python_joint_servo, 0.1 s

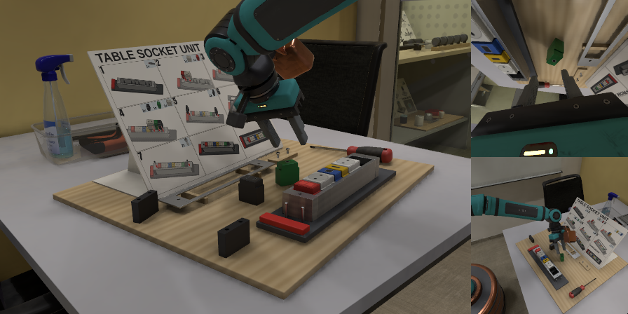R joints -13 13 98 -37 67 74, 800 39 106, 20 -52 -83, 75 62 -20, 46. Camera 61 414 335, 90 -32 -30, -35 -94 -3
arm.servo_j([-0.220, 0.234, 1.719, -0.643, 1.167, 1.296])
arm.gripper.move(0.046)

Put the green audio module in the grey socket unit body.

arm.servo_j([-0.172, 0.186, 1.759, -0.488, 1.015, 0.948])
